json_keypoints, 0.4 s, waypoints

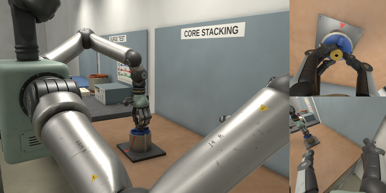R 527 -444 301, 61 72 -33, 75 -66 -4, 126, tips 0 -75 145, 23 74 147, 0 74 147, -23 74 147. L 519 127 137, 1 0 -100, -14 99 0, 30, tips 0 21 144, 23 -12 144, 0 -26 147, -23 -11 143. Base. Camera -37 -800 499, 52 83 -21, 85 -53 -1
{"right": {"points": [453.9, -530.6, 340.2, 472.3, -396.2, 303.6, 582.2, -492.3, 297.7], "thumb": [0.0, -75.3, 145.1], "index": [23.0, 73.6, 146.7], "middle": [0.0, 73.6, 146.7], "ring": [-23.0, 73.6, 146.7]}, "left": {"points": [518.3, 127.1, 257.1, 516.0, 152.1, 137.1, 522.8, 102.7, 137.1], "thumb": [0.0, 21.2, 143.8], "index": [23.0, -12.1, 143.9], "middle": [0.0, -26.4, 146.8], "ring": [-23.0, -11.2, 143.5]}, "base": [0.0, 0.0, 0.000]}

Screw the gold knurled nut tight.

{"right": {"points": [453.7, -531.0, 340.0, 472.1, -396.6, 303.4, 582.1, -492.6, 297.7]}, "left": {"points": [518.4, 124.2, 257.4, 531.0, 137.2, 137.5, 506.8, 112.0, 137.3], "thumb": [0.0, 9.4, 140.0], "index": [23.0, -14.3, 145.1], "middle": [0.0, -11.5, 143.8], "ring": [-23.0, -14.8, 144.6]}, "base": [0.2, -0.1, -0.001]}
